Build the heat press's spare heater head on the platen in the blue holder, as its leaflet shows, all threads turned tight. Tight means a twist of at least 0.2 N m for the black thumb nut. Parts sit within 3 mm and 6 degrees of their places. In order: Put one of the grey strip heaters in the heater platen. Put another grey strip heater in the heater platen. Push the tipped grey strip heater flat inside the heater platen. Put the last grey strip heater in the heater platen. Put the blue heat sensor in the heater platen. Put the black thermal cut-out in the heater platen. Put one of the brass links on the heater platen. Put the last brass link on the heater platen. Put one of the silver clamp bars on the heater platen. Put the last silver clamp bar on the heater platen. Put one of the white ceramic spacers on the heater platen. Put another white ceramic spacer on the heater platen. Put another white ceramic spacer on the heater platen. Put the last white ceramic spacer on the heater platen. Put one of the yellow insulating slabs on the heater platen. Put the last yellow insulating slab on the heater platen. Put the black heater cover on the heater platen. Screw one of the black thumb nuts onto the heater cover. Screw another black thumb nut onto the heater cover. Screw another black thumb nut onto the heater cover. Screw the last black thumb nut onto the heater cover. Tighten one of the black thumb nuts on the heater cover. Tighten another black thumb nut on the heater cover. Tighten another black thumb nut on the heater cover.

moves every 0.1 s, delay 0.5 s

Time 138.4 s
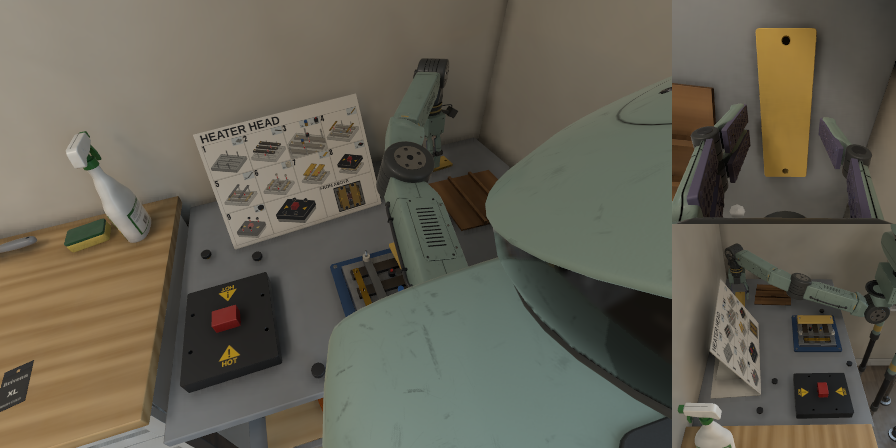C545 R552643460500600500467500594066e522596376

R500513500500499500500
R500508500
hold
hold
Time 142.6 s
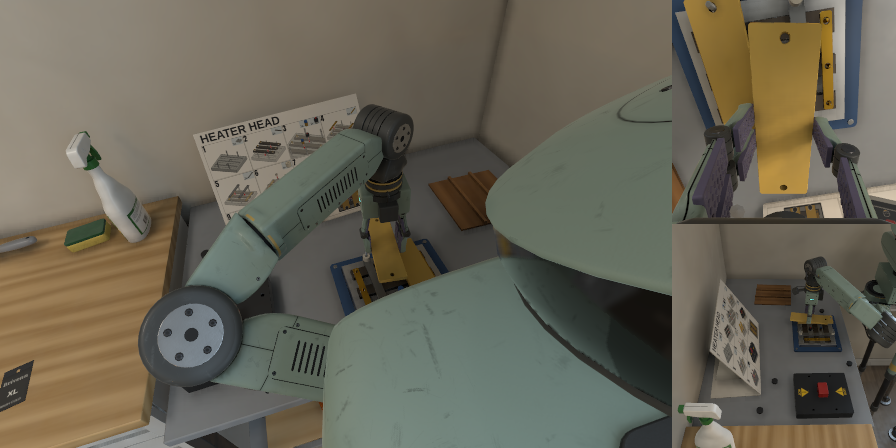C545 R509624355500600501401500483053e454579285

R500504499
hold
hold
R500500500
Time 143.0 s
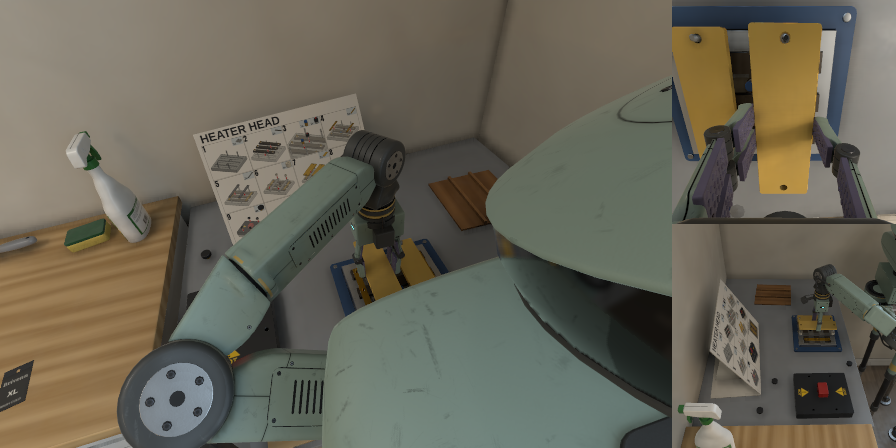C545 R506630349499600500403499475053e453582278

R500502500
R499505500500500499500
R499506500
R500505500
R501505500
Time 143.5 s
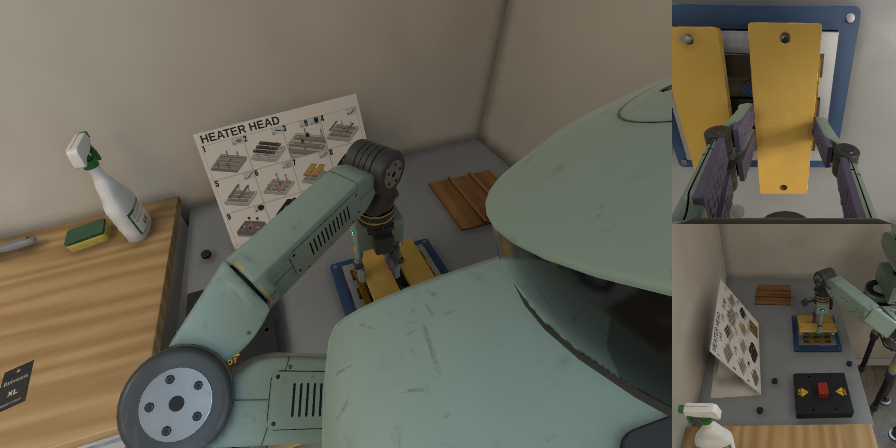C545 R506632348500600500403500474053e453584277

R501505500
R500506500
R500505500
R500505500
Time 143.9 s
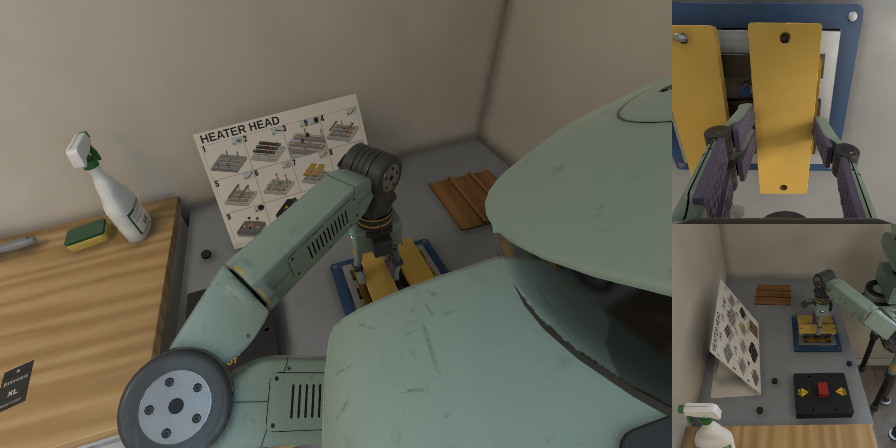C545 R506634349500600500403500474053e452585276

R500505500
hold
R500502500500500500510
hold
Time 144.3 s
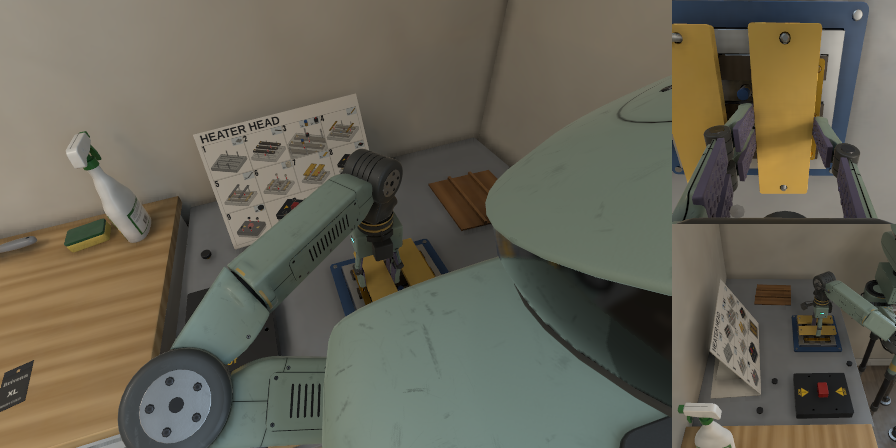C545 R506637349500600500403500474053e452586277

hold
hold
hold
hold
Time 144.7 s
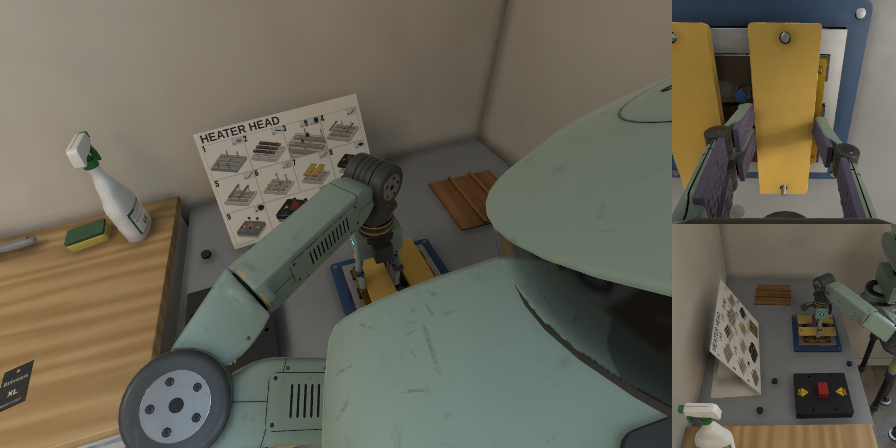C545 R506638349500600500403500474054e452586277

R498488499
R494478498500500500497
R479479495
R462487492
R452494489500499500500
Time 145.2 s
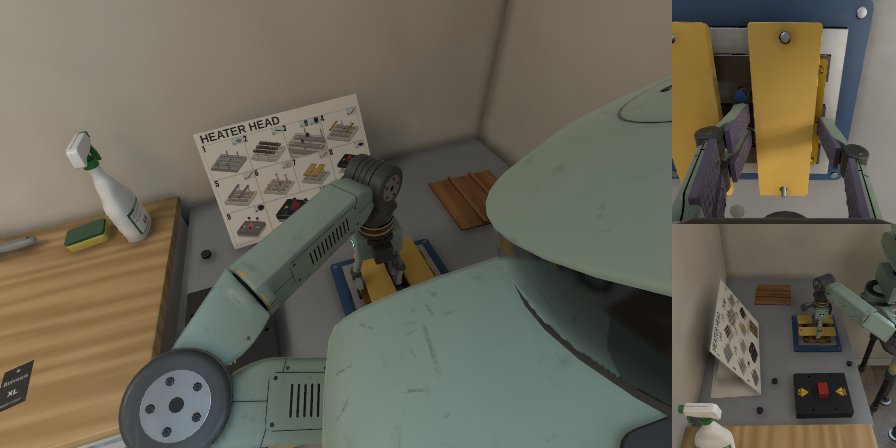C545 R506638349500600500403500474063e452586277

R450498488e508508466
R449500488e512499467
R449500488e515492471
R449501488e512496476
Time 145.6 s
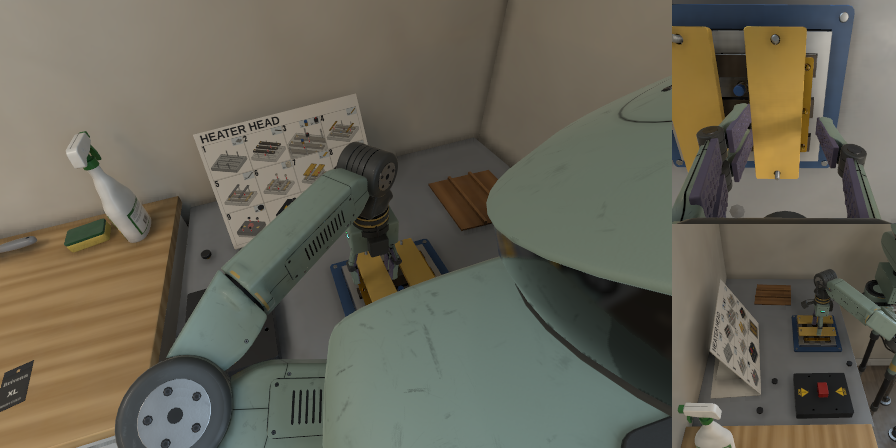C545 R500631347500600500403500474060e453588270

R448501488
R450501488e508498487
R450501489e509492489
R449500489e505496494
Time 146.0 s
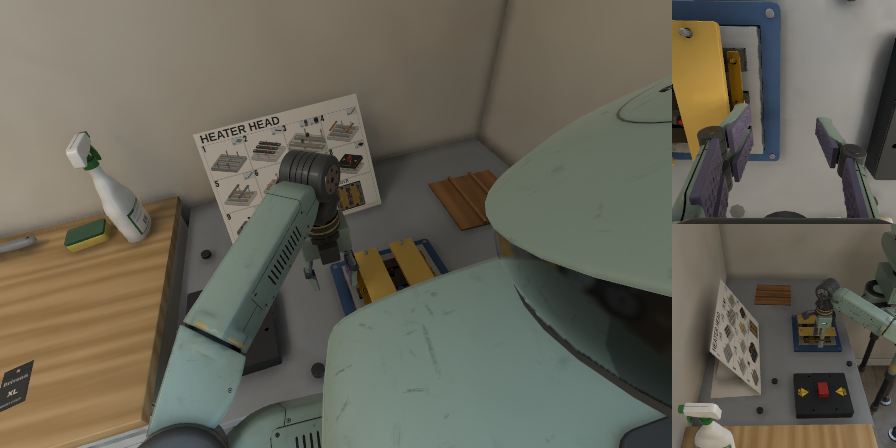C545 R479630343501600500404501473060e456590256

R449500488
R452502489
R457503490
R468506493
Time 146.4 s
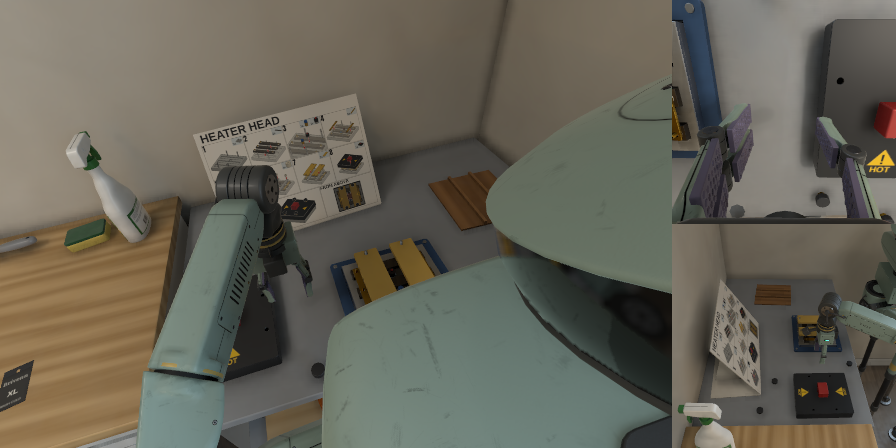C545 R457631338501600500404501473060e460589250

R478507496
R489505499
R497502500
hold
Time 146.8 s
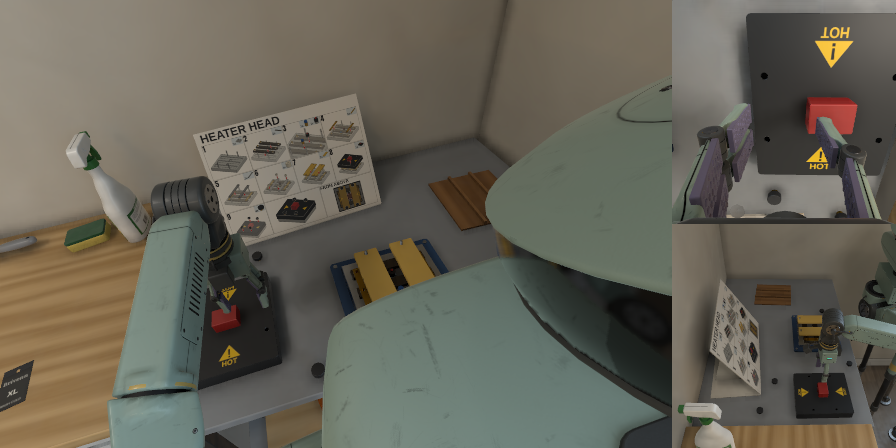C545 R436631334501600500404501473060e459591249

R500500500
R500501500
R500507500
R500514500
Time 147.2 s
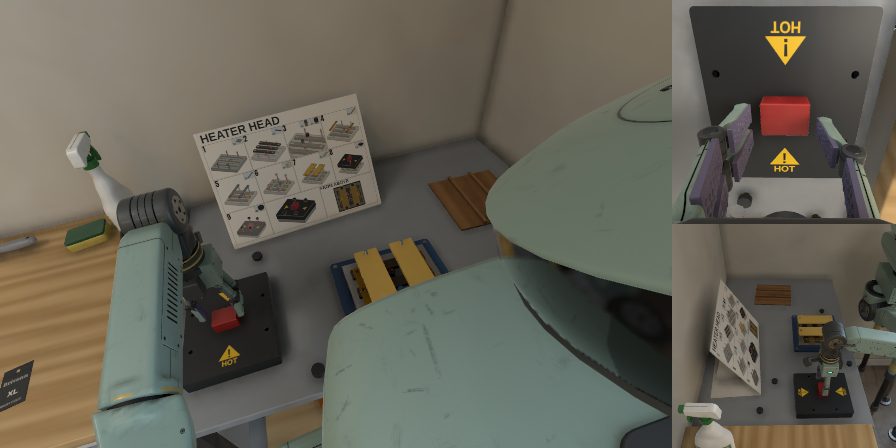C545 R428633332501600500404501473060e458593250

R500518500
R500516499
R500510499
R500504500
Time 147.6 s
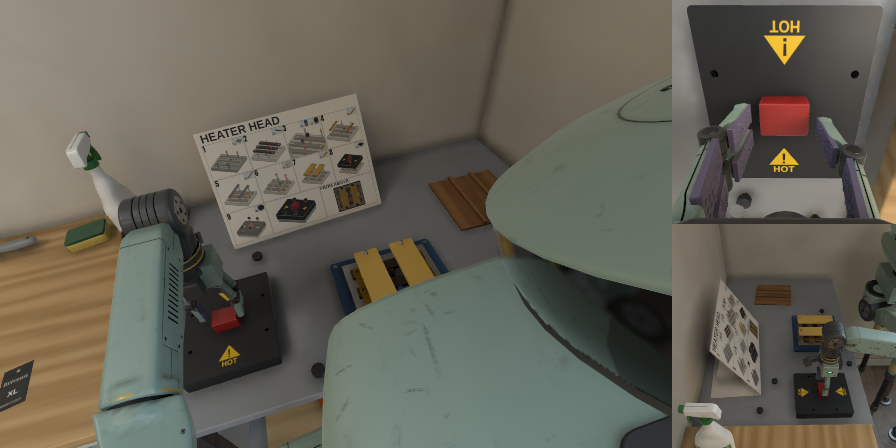C545 R428634332500600500404500473060e458593249

hold
R500500501500500500478
hold
R500500500
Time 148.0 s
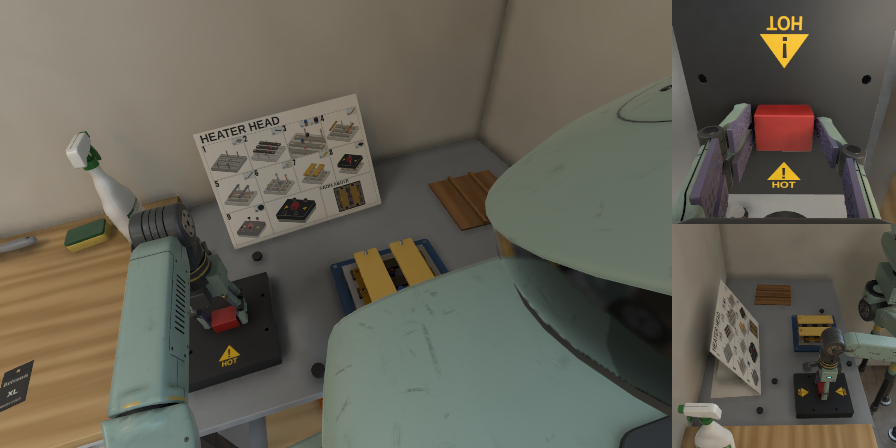C545 R428640332500600500404500473060e458596248

hold
hold
hold
hold
hold
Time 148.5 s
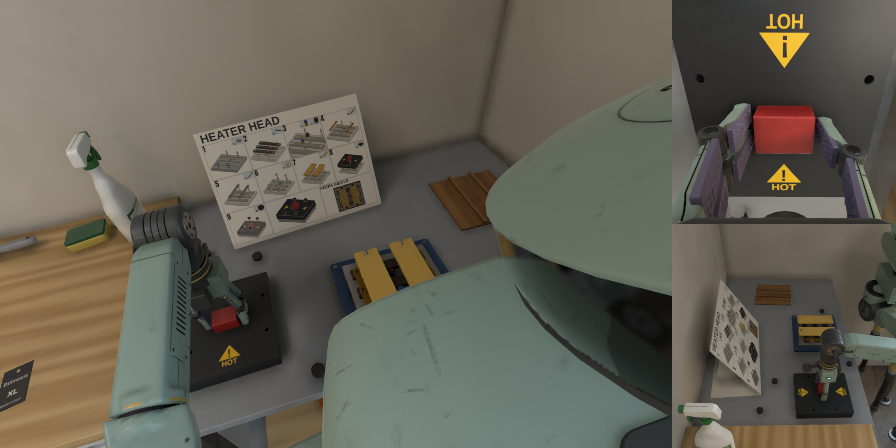C545 R428641332500600500404500473060e458596248

hold
hold
hold
hold
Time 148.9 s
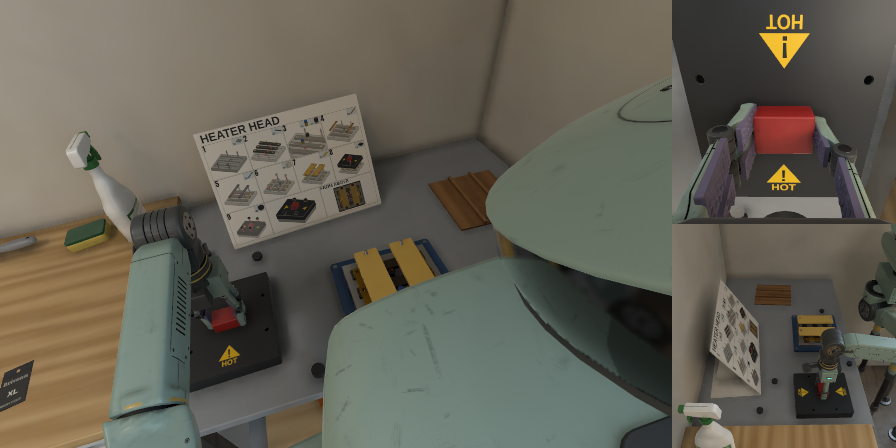C545 R428641332500600500404500473050e458596248

R500500500500500500510
hold
hold
hold
R500498500
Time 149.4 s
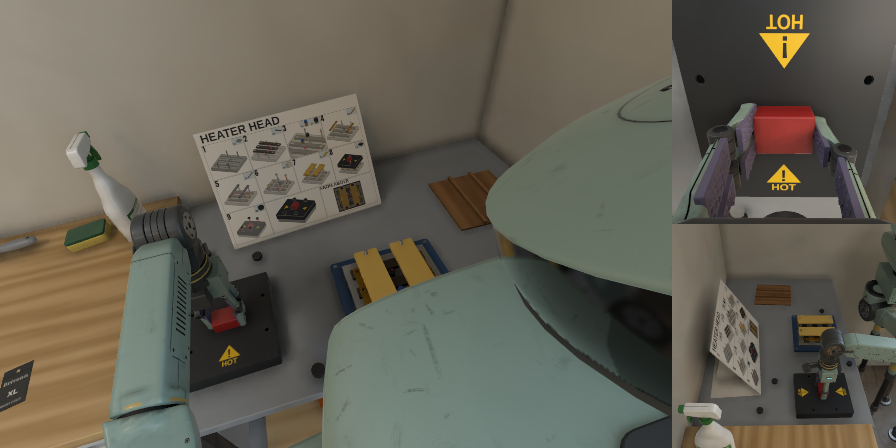C545 R428641332500600500404500473049e458596248

R500493500
R500489500
R500488500
R500488500
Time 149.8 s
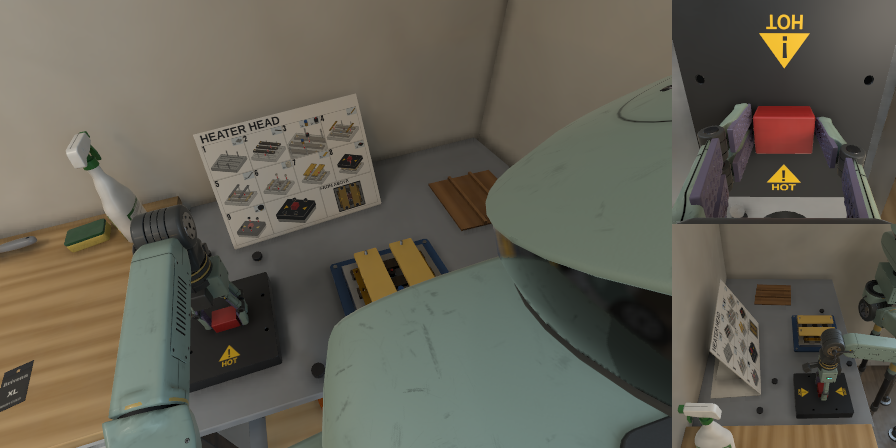C545 R428641332500600500404500473060e458596248

R500488500
R500491500
R500496500
hold
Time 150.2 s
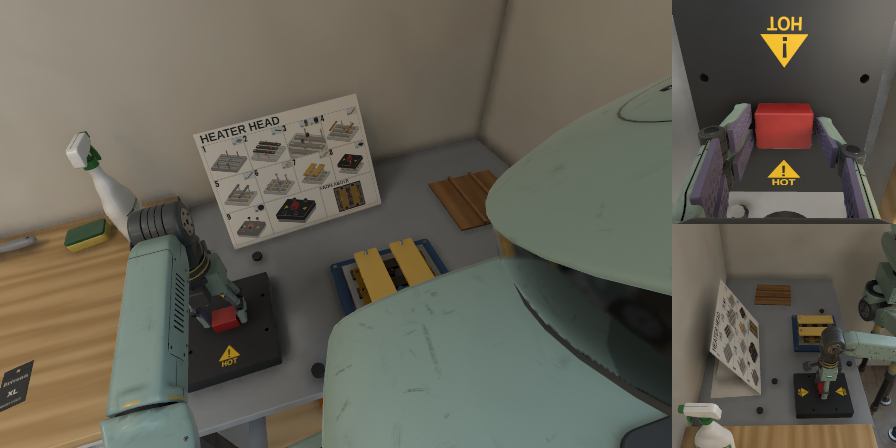C545 R428637332500600500404500473060e458595249

hold
R500507500
R500515500
R500518500
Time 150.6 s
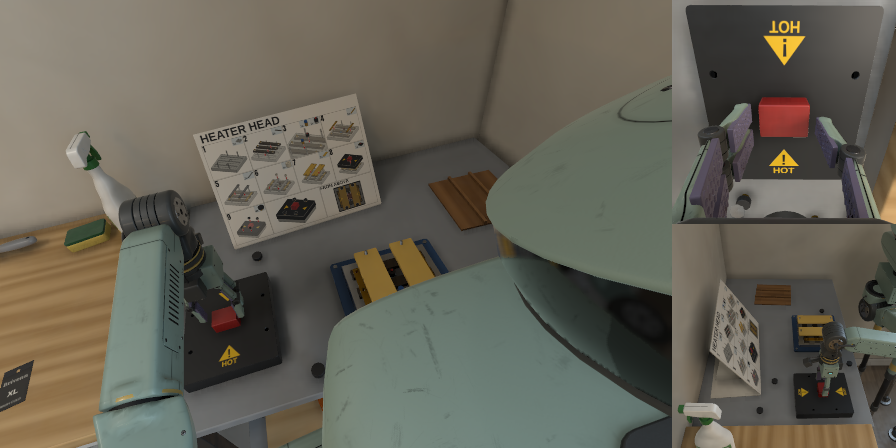C545 R428633332500600500404500473060e459593249

R500516500
R500510500
hold
hold
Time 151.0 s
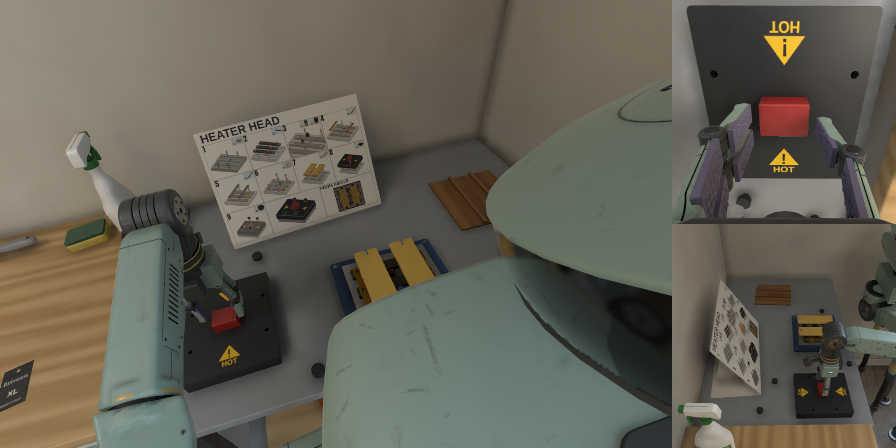C545 R428635332500600500404500473060e458594249

R500500500500500500478
hold
hold
hold
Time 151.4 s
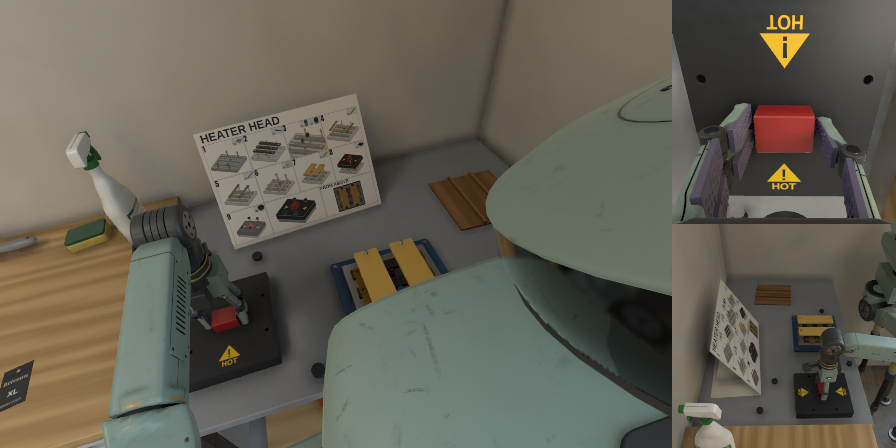C545 R428641332500600500404500473060e458596248

hold
hold
hold
hold
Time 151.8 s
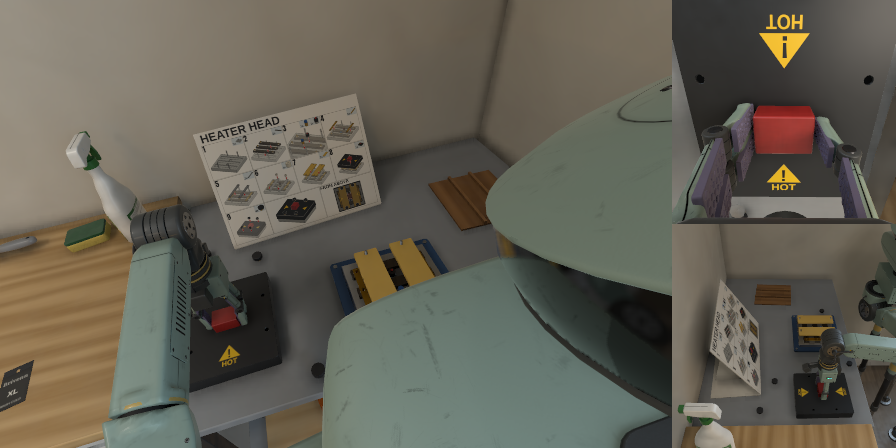C545 R428641332500600500404500473050e458596248

hold
hold
R504486501500498500500
R510473502500495500500
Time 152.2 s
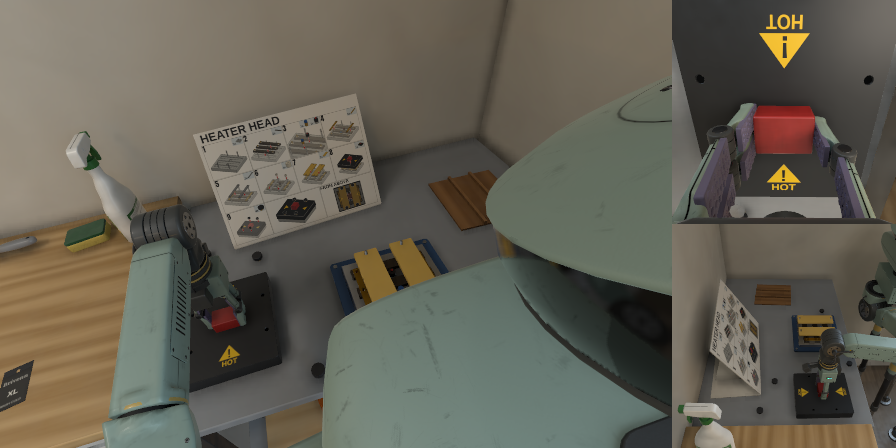C545 R428641332500600500404500473050e458596248

R521467505500489501500
R531469507500484501500
R536478508500482500500
R536487508500483499500
R536491508500482499500
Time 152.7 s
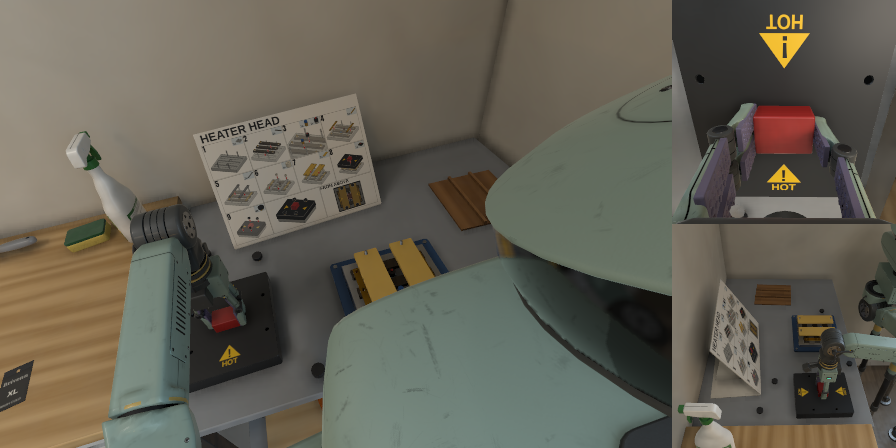C545 R429639332500600500404500472049e458595248

R536492509500482500500e502492503
R537492509500481500500e497499506
R537493509500482499500e494503508
R536492508500483499500e495501509
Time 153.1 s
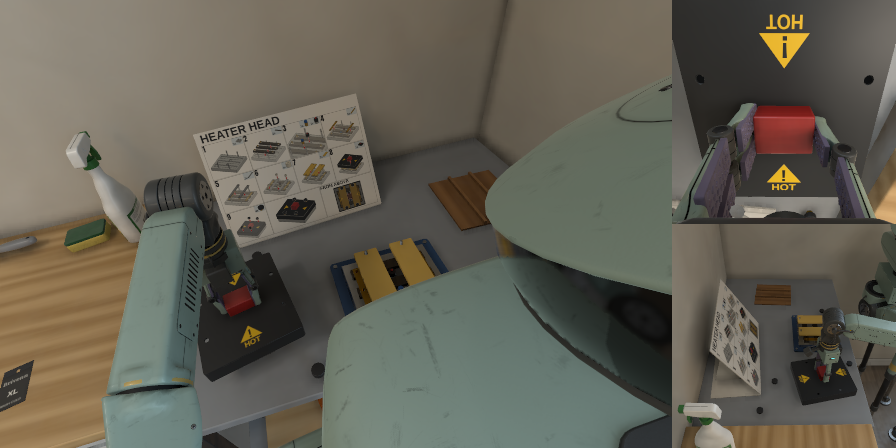C545 R442628335500600500414500449049e462585249

R537492509500482500500e498494510
R537492509500481500500e496495512
R537493509500482500500e496494514
R536493509500483499500e494496516
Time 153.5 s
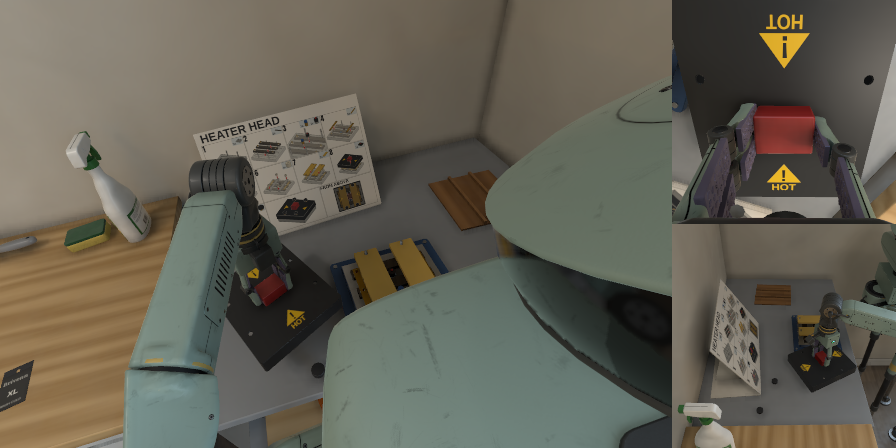C545 R458625338499600500431499428049e462583251

R537492509500482499500e490501520
R536492509500482499500e491499522
R536493509500482500500e494495523
R537493509500482500500e493496526
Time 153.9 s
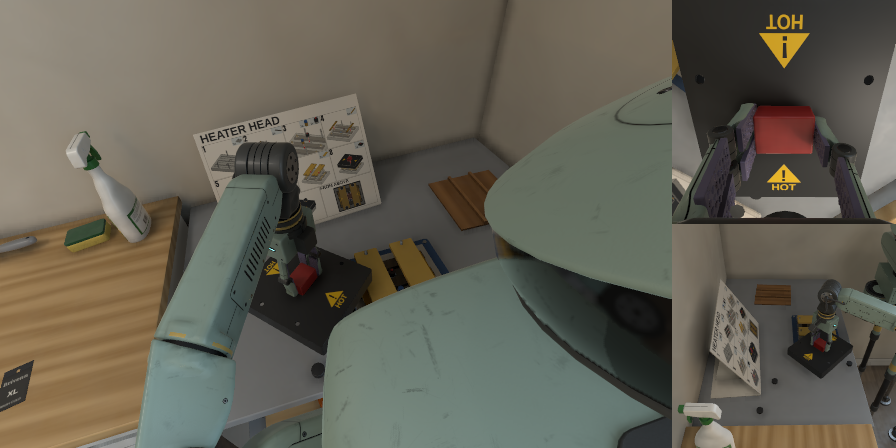C545 R474623342499600500454499411049e460581256

R538493509500482499500e491499530
R536494509500482499500e492499532
R535495508500482500500e494498534
R533500508500484500500e496498532
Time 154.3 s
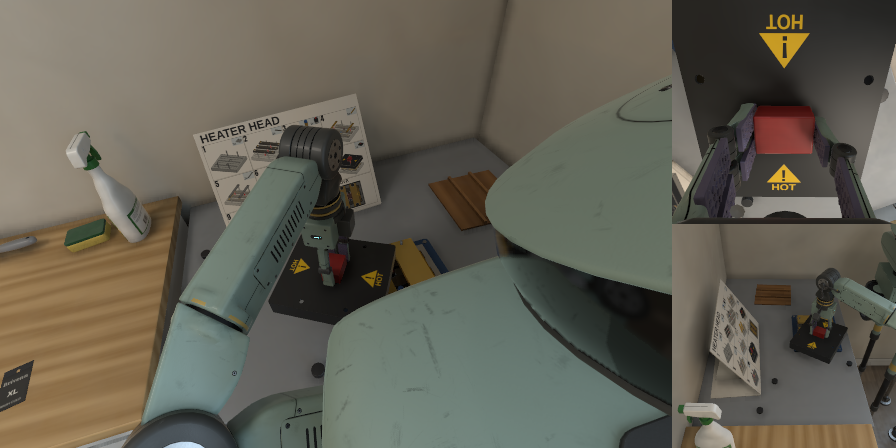C545 R489621345500600499479499402049e458579265

R528506507500487499500e497499526
R519512505500491499500e498500517
R511514502500494500500e498501509
R505509501e498501502
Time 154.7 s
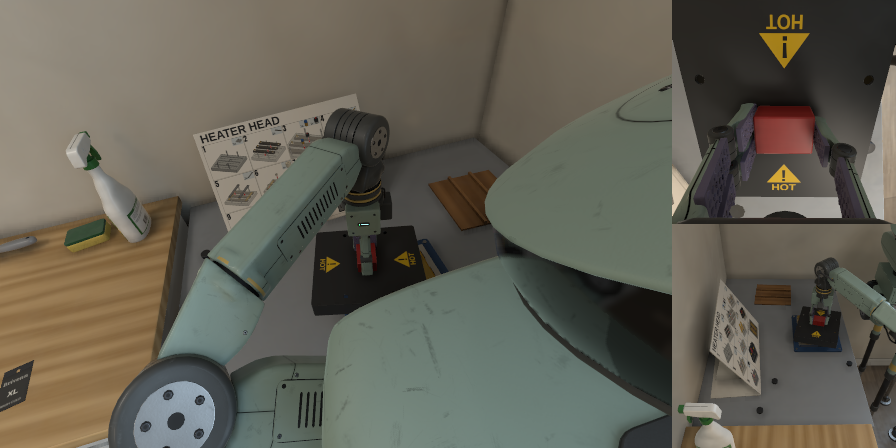C545 R505619349500600500507500400049e455578278

Re499500500
R500498500
hold
hold
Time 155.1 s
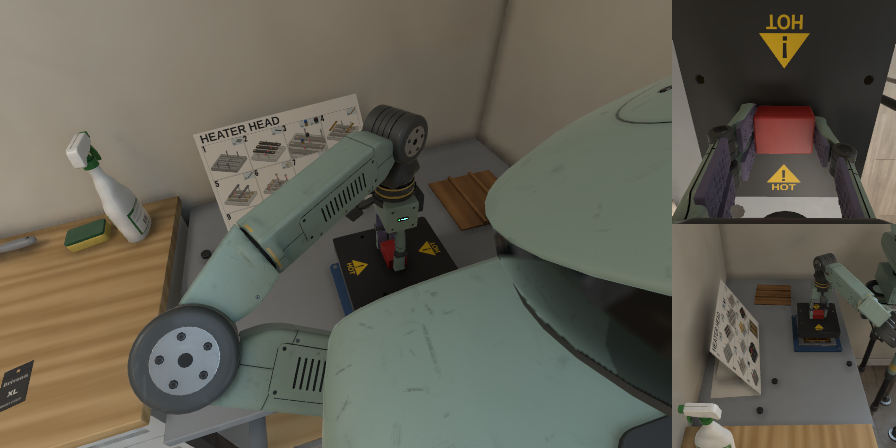C545 R515622351500600499524499403049e455578286

R500500500
R500502500501500500500
R500503500
R500503499
R500503499
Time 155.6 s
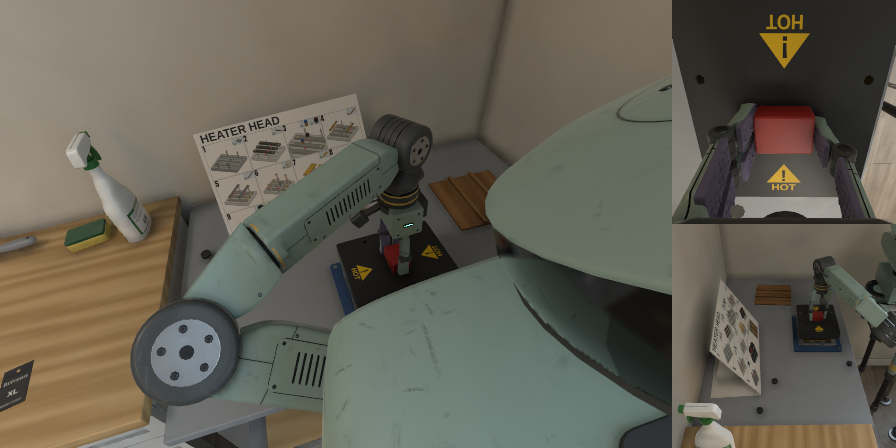C545 R516625351500600499526499403049e454578287

R500503500
R500503500
R500503500
R500503500
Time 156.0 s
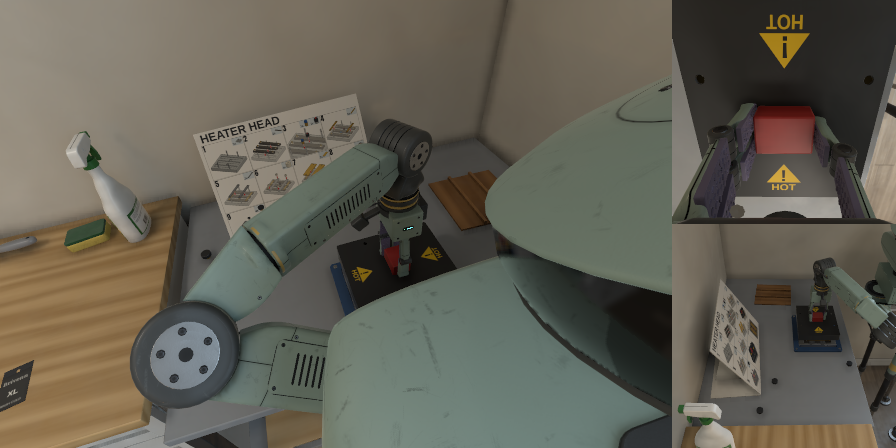C545 R516627351500600500526500403049e454579286

R500503500
R500503499
R500503499
R500503500
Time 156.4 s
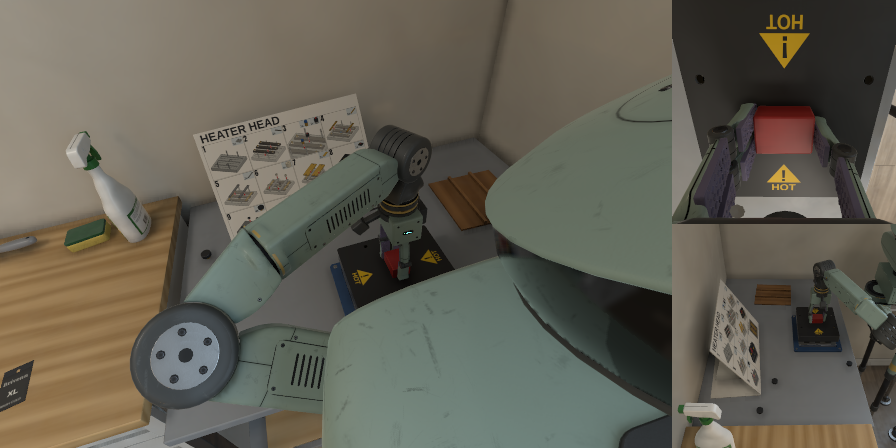C545 R516629351500600500526500403049e454579286

R500503500
R500503500
R500503500
hold
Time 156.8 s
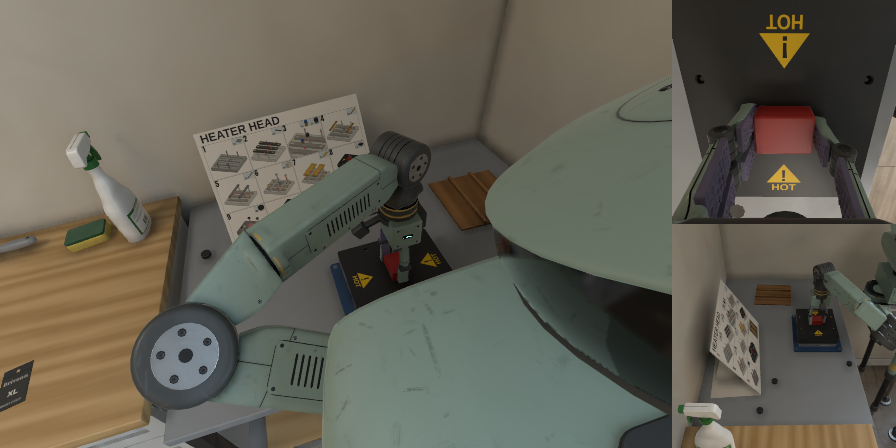C545 R516632351500600500526500403049e453580286

hold
hold
R500498500
hold
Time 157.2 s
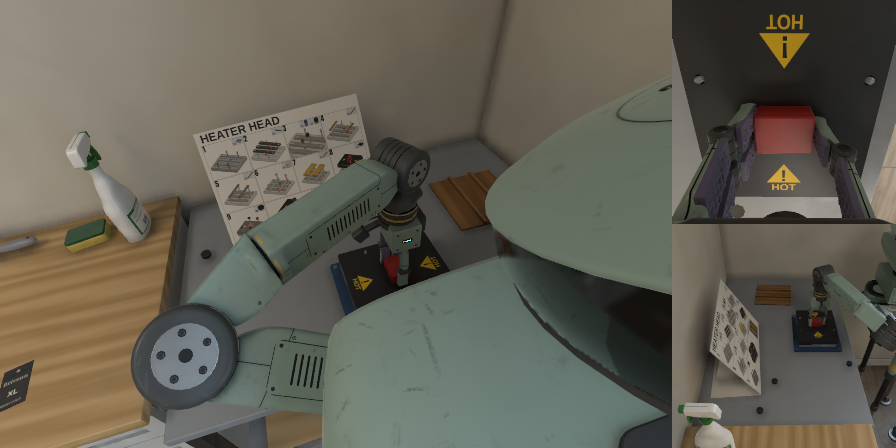C545 R516634351500600500526500403049e453581286

hold
hold
R500500500500500500510
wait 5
R500490500
R498479500
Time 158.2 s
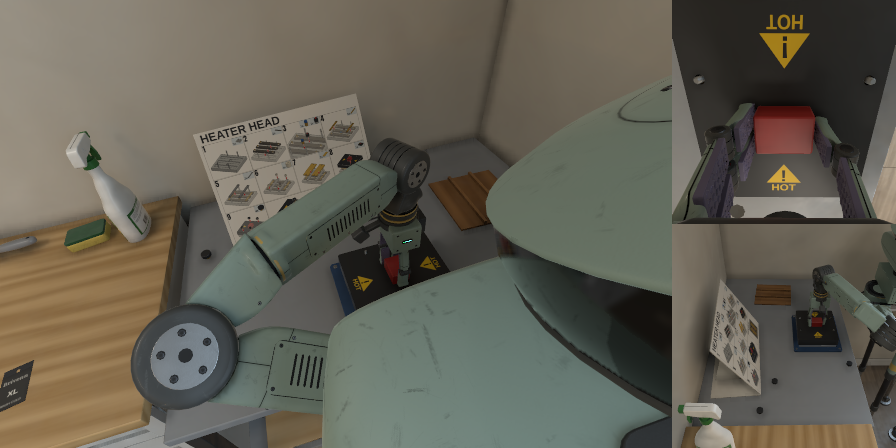C545 R516634351500600500526500403059e453581286

R488471502
R476472506500499500477
R462486510500498500500
R452501513500498500500e493519490
R448508514499498500500
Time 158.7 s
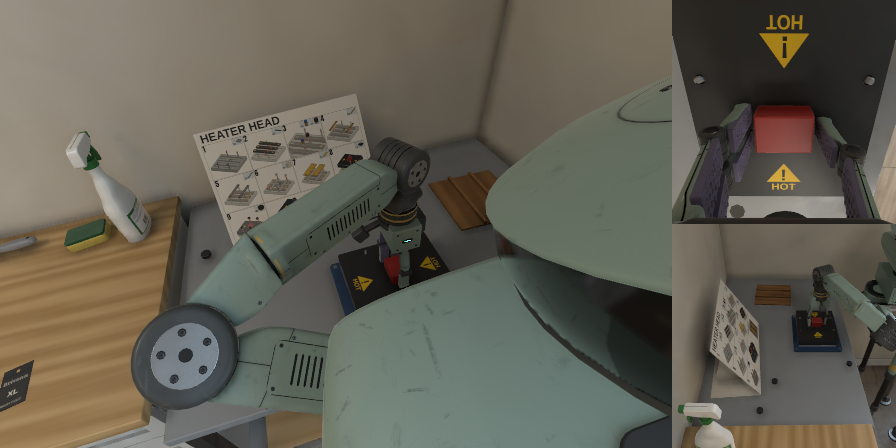C545 R516631351500600500526500403060e454579286

R448509514500498500500
R448509514500497501500
R447509514
R449509514500498501500e502496495
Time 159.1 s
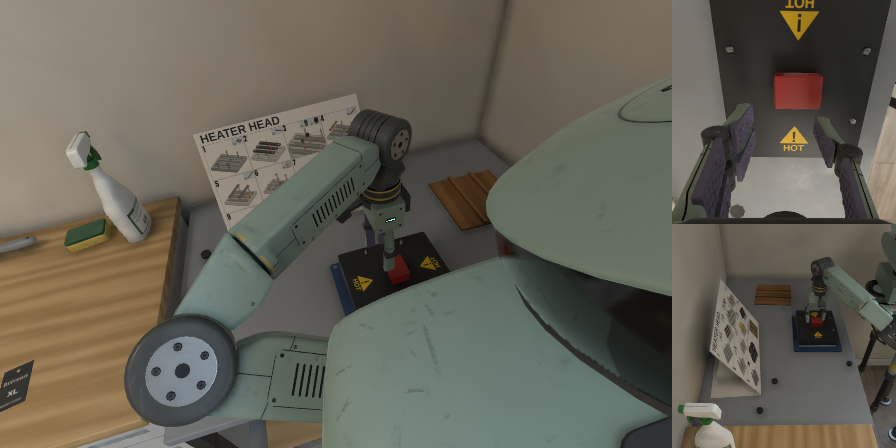C545 R504623354500600501527501404049e453583281

R448509514500498501500e502495497
R448509513501498502500
R448510514501498501500
R448509514500498501500
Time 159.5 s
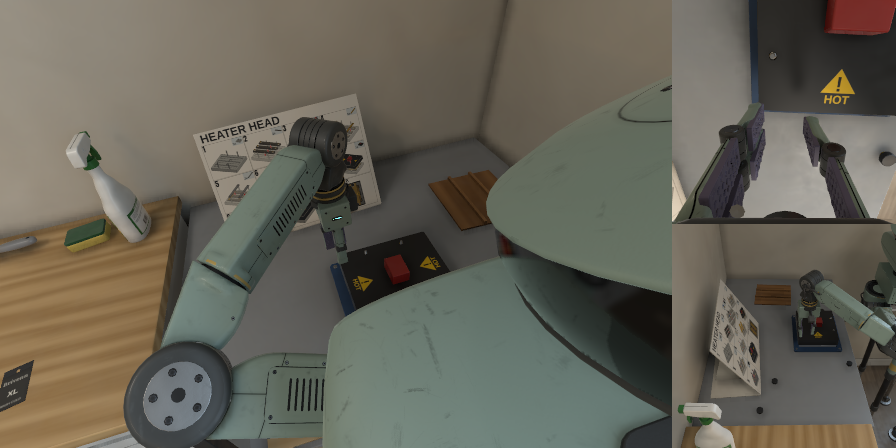C545 R484626360501600500531499405037e451588279

R448509514500498501500
R448509515501497501500
R447509515
R449509514500498502500
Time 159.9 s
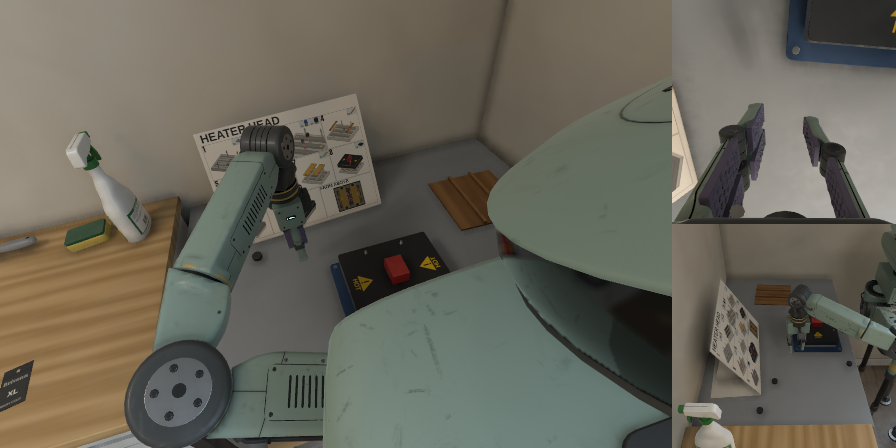C545 R460630367501600500533499406037e450590280

R449509514500498502500
R448509515501498501500
R448510515501498501500
R452510514500498502500
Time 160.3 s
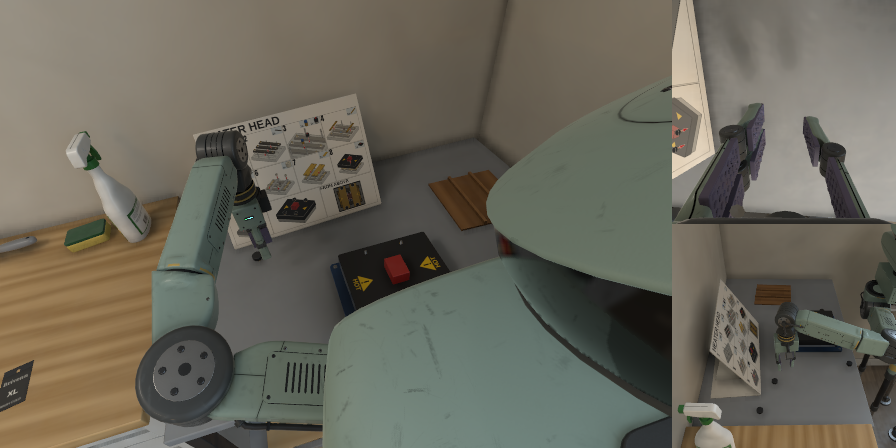C545 R438634373502600500537499407037e449593287

R456510513500498502500
R467511510
R478512506501499502500
R489508504
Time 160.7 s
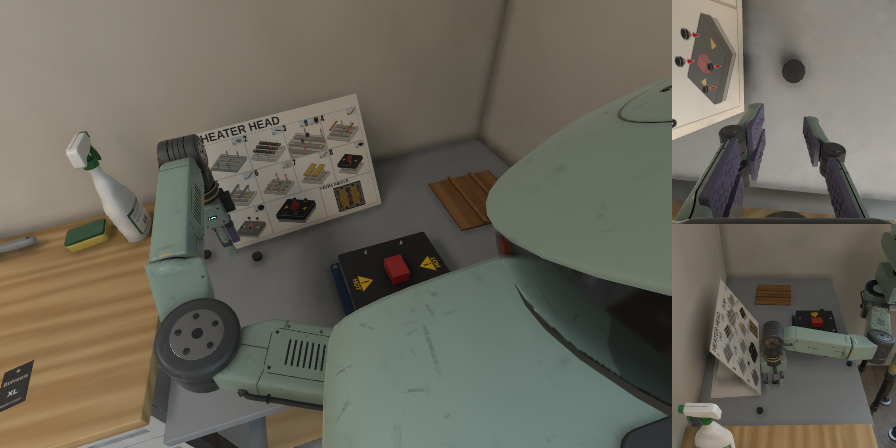C545 R419637379502600500539499408037e449595296

R496503502
hold
hold
R500504500
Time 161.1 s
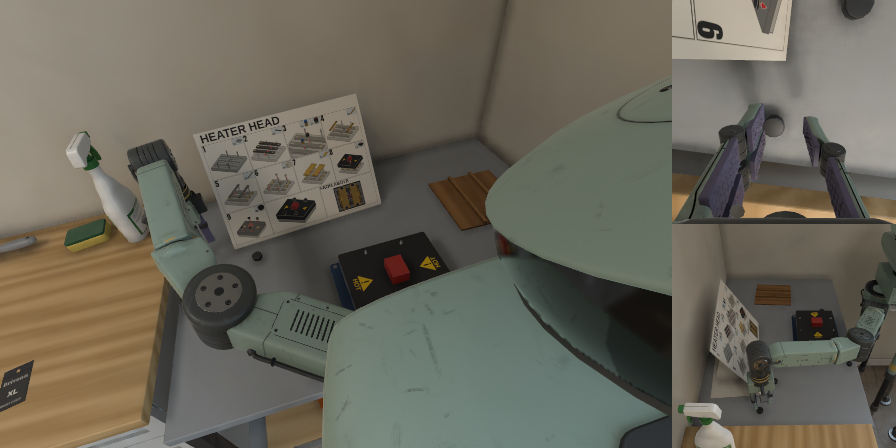C545 R400642384502600500542499409037e450598312

R500509500
R500512500
R500511500
R500507500
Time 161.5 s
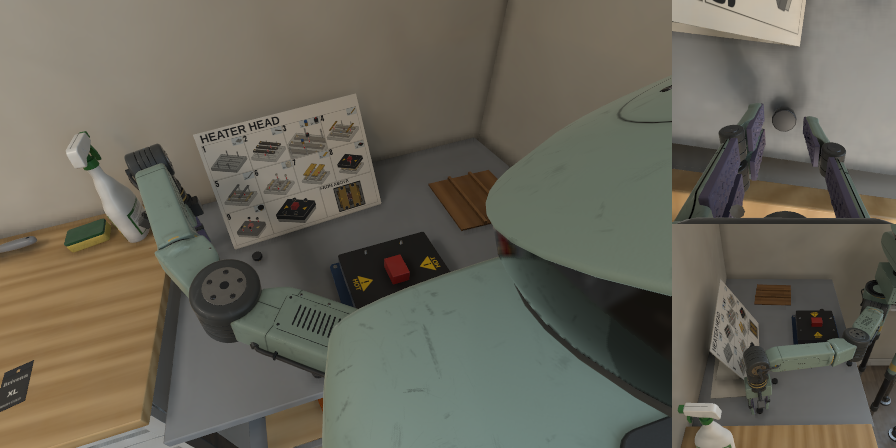C545 R398643385500600500542500409037e451599313

hold
hold
R500499500500500500482
hold
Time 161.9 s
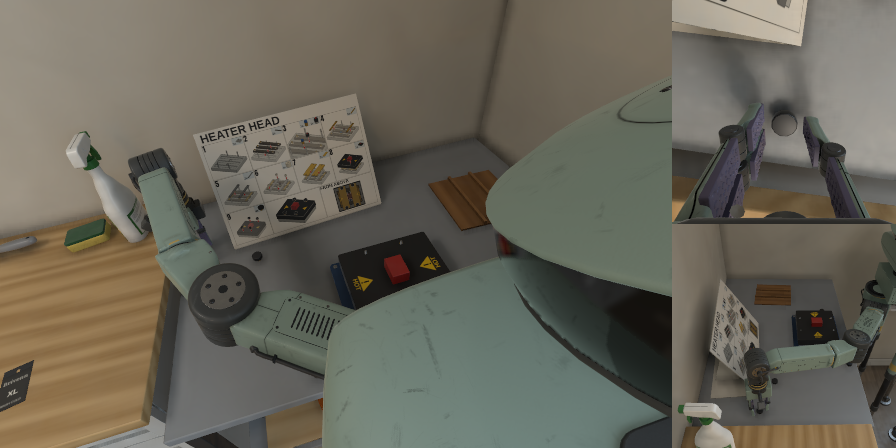C545 R398647385500600500542500409037e450601312

hold
hold
hold
hold
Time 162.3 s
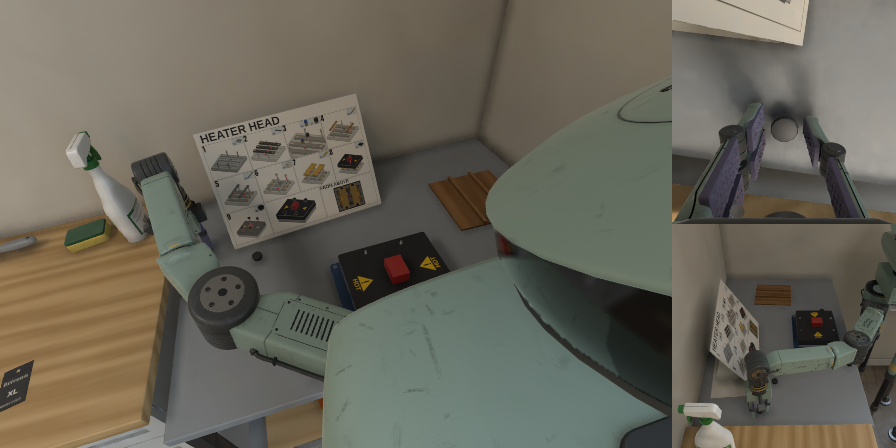C545 R398648385500600500542500409036e450601312

hold
hold
R511493498500499500500
R524485496
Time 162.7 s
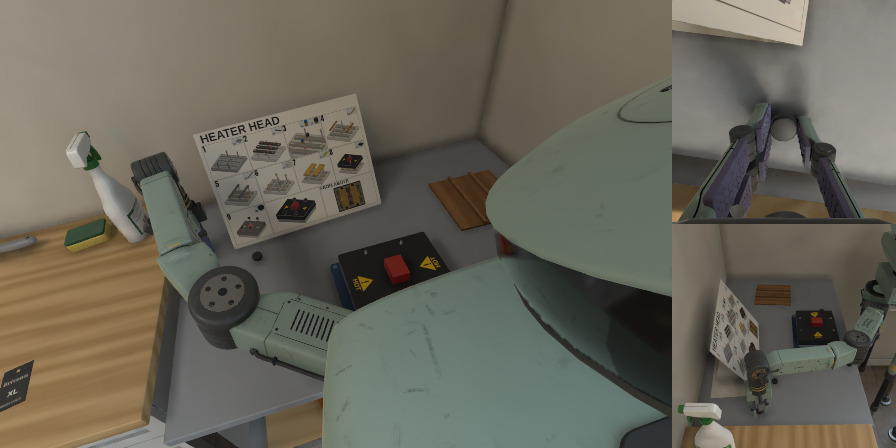C545 R398648385500600500542500409024e450601312

R538483494500498500500
R549487492499497499500
R555490491499496499500e498495470
R556491491500496499500
R556491491500497499500
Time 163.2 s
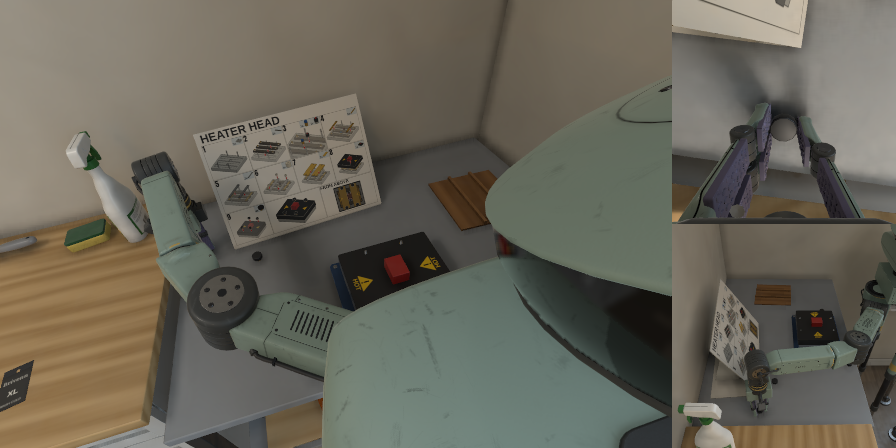C545 R401646384500600500543501410024e449599307

R555491491499497498500
R555491492499496498500
R556491492500496498500
R556491491500497499500
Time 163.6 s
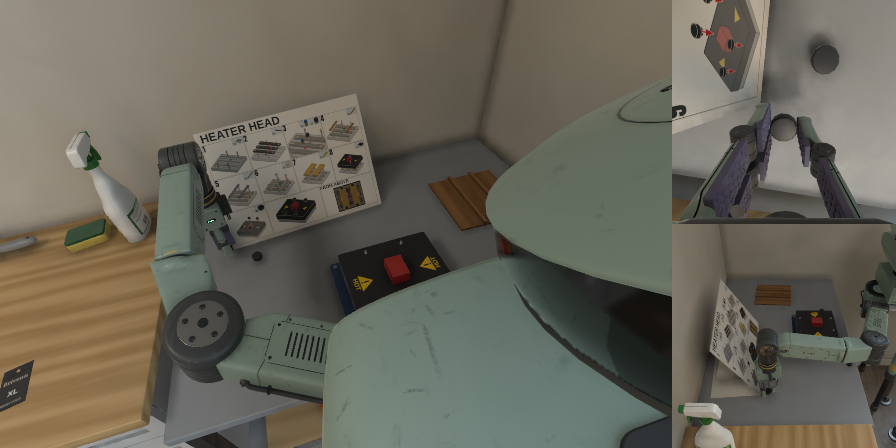C545 R422641380499600500547501412024e448596294

R555491491499497499500
R556490492499497499500
R556490492500496499500e504489501
R556491492500496499500e503490503
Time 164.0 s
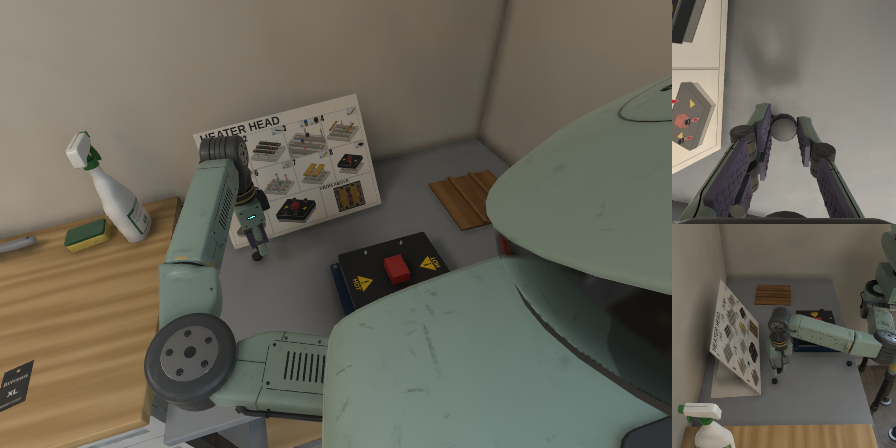C545 R445637376499600500551501414024e449592287

R556491492500497498500
R555492492499497498500
R549494493499497499500
R539499494500498499500
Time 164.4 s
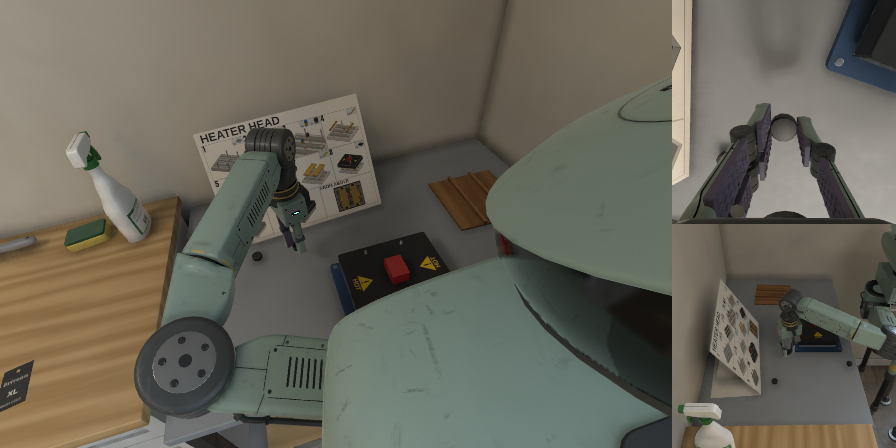C545 R469633372499600500555501416024e451586285

R527503496500498499500
R514503498
hold
R501500500
